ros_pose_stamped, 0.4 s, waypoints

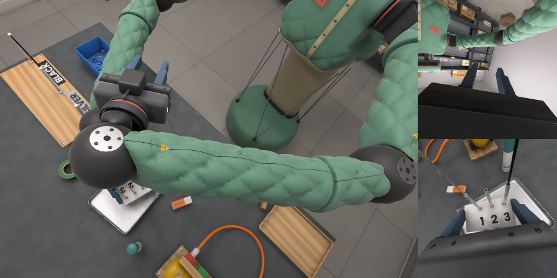R 993 92 51, 6 70 -71, 100 -8 0, 99. L 842 -9 373, -72 -66 -23, 68 -74 0, 41. Camera 977 265 715, -35 -24 -91, -77 62 13
right_pose: {position: {x: 0.9927, y: 0.0923, z: 0.0507}, orientation: {x: -0.679, y: -0.628, z: -0.281, w: 0.257}}
right_gripper: {position: 0.0992}
left_pose: {position: {x: 0.8421, y: -0.0094, z: 0.3732}, orientation: {x: 0.731, y: 0.284, z: -0.577, w: 0.226}}
left_gripper: {position: 0.0411}

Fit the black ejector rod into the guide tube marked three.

right_pose: {position: {x: 0.9930, y: 0.0891, z: 0.0507}, orientation: {x: -0.679, y: -0.628, z: -0.281, w: 0.257}}
right_gripper: {position: 0.0895}
left_pose: {position: {x: 0.8408, y: -0.0113, z: 0.3732}, orientation: {x: 0.734, y: 0.285, z: -0.575, w: 0.224}}
